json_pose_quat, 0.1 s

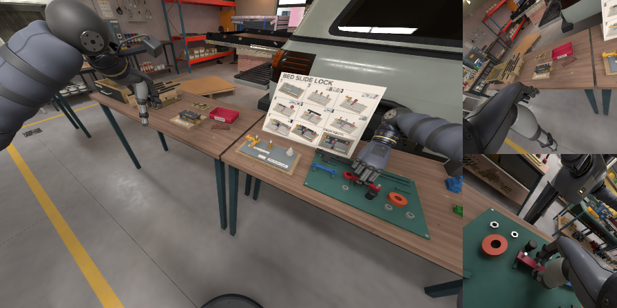R 457 -491 24, -3 3 -100, -69 72 4, 11, tips 15 33 124, 23 59 125, 6 59 125, -10 40 63, -21 39 57. L 574 203 248, 0 0 -100, -100 0 0, 96, tips 15 12 123, 21 -106 124, 4 -106 125, -13 -107 122, -28 -104 102. Base. Camera 135 -6 454, 75 -5 -66, -6 -100 0
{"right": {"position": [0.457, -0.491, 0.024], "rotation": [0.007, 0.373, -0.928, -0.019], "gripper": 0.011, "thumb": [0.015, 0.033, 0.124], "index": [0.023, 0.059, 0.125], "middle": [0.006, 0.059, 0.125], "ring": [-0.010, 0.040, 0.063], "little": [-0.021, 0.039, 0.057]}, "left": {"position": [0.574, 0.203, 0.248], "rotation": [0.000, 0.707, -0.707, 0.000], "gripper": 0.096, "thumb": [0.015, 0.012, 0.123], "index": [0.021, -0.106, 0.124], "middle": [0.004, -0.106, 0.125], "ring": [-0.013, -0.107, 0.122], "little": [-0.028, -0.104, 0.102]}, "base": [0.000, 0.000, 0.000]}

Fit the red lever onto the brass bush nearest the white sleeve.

{"right": {"position": [0.459, -0.487, 0.049], "rotation": [0.007, 0.361, -0.932, -0.020], "gripper": 0.000, "thumb": [0.017, 0.052, 0.118], "index": [0.022, 0.048, 0.122], "middle": [0.006, 0.050, 0.121], "ring": [-0.010, 0.040, 0.060], "little": [-0.020, 0.040, 0.055]}}
